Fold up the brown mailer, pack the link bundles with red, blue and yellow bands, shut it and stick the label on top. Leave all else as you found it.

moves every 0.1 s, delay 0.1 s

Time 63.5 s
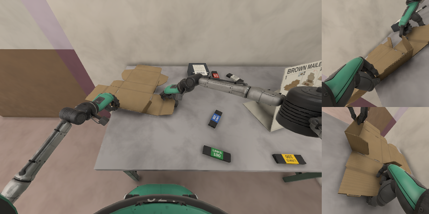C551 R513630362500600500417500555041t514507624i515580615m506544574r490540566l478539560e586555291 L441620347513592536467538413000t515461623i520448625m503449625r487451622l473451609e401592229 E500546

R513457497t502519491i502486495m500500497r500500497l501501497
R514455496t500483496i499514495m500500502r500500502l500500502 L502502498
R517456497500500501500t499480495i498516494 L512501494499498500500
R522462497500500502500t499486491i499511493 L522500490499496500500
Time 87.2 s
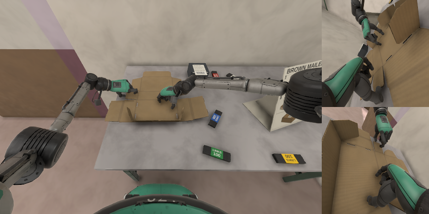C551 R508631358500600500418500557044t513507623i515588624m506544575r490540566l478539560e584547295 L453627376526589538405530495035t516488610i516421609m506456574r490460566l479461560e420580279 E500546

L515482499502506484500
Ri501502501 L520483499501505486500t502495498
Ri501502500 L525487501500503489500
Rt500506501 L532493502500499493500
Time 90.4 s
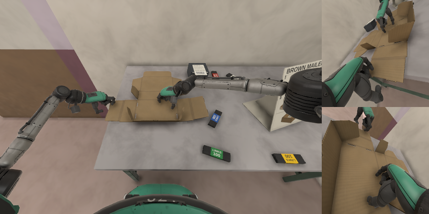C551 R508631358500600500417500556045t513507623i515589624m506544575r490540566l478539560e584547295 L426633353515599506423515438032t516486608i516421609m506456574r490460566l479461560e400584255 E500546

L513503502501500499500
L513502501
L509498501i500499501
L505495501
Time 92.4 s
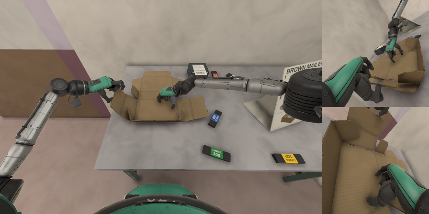C551 R508631358501600500417500556045t513507624i515590624m506544575r490540566l478539560e584547295 L450603353540589523428546448032t516485608i516420609m506456574r490460566l479461560e401587250 E500546

L544493502500501499500
L545497501
L545501501
L542503501t499500500
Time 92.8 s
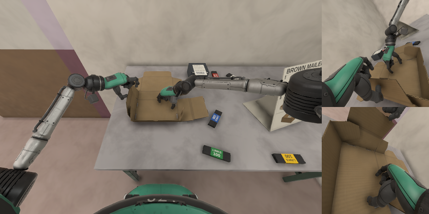C551 R508631358500600500417500556045t513507623i515590624m506544575r490540566l478539560e584547295 L467599353541589522427546449032t517485608i516420609m506456574r490460566l479461560e406589255 E500546

L527503502
hold
hold
Ri500499500
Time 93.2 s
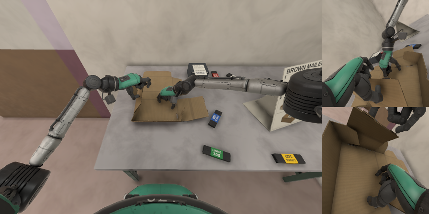C551 R508631358500600500417500556045t513507623i515590624m506544575r490540566l478539560e584547295 L479600353541589522427546449032t516485608i516420609m506456574r490460566l479461560e410590258 E500546

Rt501505501
hold
hold
L501502501
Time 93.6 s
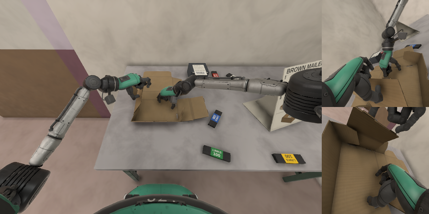C551 R508631358500600500417500556045t513507624i515590624m506544575r490540566l478539560e584547295 L479600353541588522427546449032t516485608i516420609m506456574r490460566l479461560e410590257 E500546

hold
hold
hold
Ri500498500 L480498502t500507509i499495508
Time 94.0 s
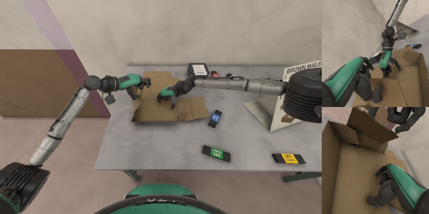C551 R508631358501600500417500556045t513507624i515590624m506544575r490540566l478539560e584547295 L479600353541588522427546449032t515485608i516420609m506456574r490460566l479461560e410591257 E500546

Rt501504500 L459496502t499513515i499490515
L447497501t501510513i500492512
L448501501t501505507
L448505501499500501500t501498502
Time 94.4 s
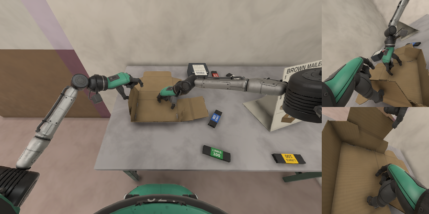C551 R508631358500600500417500556045t513506623i515589624m506544575r490540566l478539560e584547295 L463599352541588522428547449049t515497623i515410624m506456574r490460566l479461560e403588253 E500546

Ri500499501 L450506502t500498500
L453502502497500504500
L460493502495500507500
L479476504493501510500
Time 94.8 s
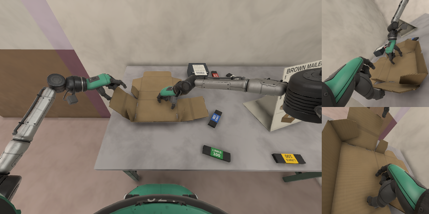C551 R508631358500600500417500556045t513507623i515589625m506544575r490540566l478539560e584547295 L445600352540589521427545449047t515495624i515411624m506456574r490460566l479461560e399585251 E500546

L501465504492502513500
Rt501505501 L527469506493503514500
L546482507494504515500
L561497508495505514500
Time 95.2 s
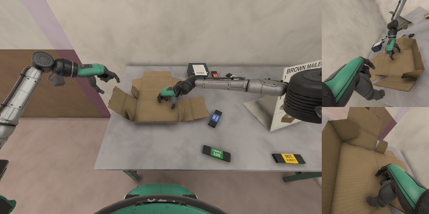C551 R508631358500600501417500556045t513507623i515589625m506544575r490540566l478539560e584547295 L443589353525596511420527447047t515495624i515411624m506456574r490460566l479461560e395576260 E500546

R502507499i500500499 L566507509496504513500
R504485498 L563522511496498511500
R507460498500499501500e518477495 L554534512496493509500
R515442498502499504500t501498500e529471489 L538546508497493506500
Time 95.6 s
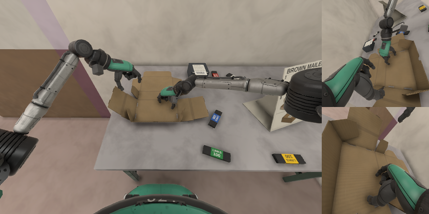C551 R509627357501600500417501556041t514511624i515589624m506544575r490540566l478539560e587543293 L470594356505600503415505447047t515495624i515411624m506456574r490460566l479461560e410575276 E500546

R526443495503498505500t501494499e537476481 L522554503499495503500
R540456494503498506500t501494499e542489473 L509560500
R551470497502497506500e541499469 L502557499500499500500
R561485501501498507500t500498500e537508467 L499547500
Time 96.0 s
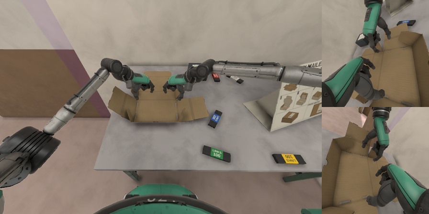C551 R521607356494600504416493554046t515506623i515589624m506544575r490540566l478539560e603537284 L478615358500600500419500442047t515495624i515411624m506456574r490460566l479461560e416581275 E500546

R565497503500498507500t500499500e531513468 L500537499
R563509503500499506500e522514474 L500529500
R557521502500499505500 L499525499
R549535501 L499516499
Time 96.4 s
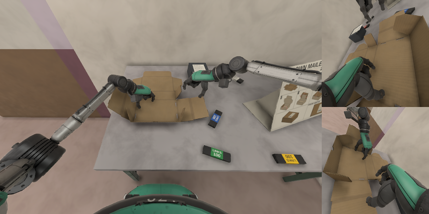C551 R545607357485599505416485552047t515505623i515589624m506544575r490540566l478539560e613542273 L478629358500600500419500442047t515496623i515411624m506456574r490460566l479461560e418584272 E500546

R542543501 Lt498499500
R525532502
R509514503
hold
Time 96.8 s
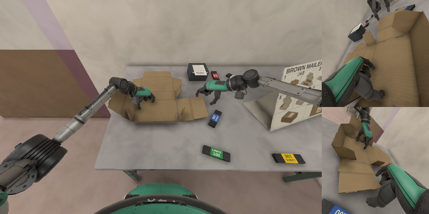C551 R559620357483598505416483552047t515504623i515589624m506544575r490540566l478539560e613548271 L478630359500600500419500441048t515496623i515411624m506456574r490460566l479461560e418584273 E500546

Lt498499500
R499500501
Li500500501
R499501502
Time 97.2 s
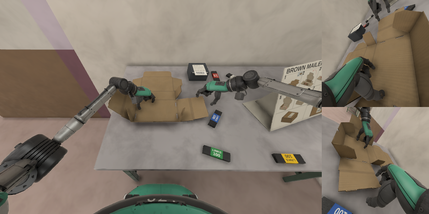C551 R559620357483598505416483552047t515504623i515589624m506544575r490540566l478539560e613549271 L478630359500600500419500441048t515496623i515411624m506456574r490460566l479461560e418584273 E500546

R499502503 Lt498499500
L498512499
Li501499500
Lt498498499
Lt497498499
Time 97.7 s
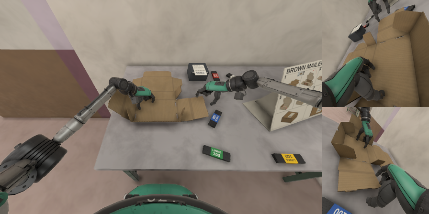C551 R559621358483598505416483552047t515504623i515589624m506544575r490540566l478539560e612549272 L478630359500600501419501441048t515496623i515411624m506456574r490460566l479461560e418584273 E500546

R499502501t500503496i500495492
R499506501t500508489
R499509501t500509486i500496493 Lt497498500
R499510501t500504491i500496492
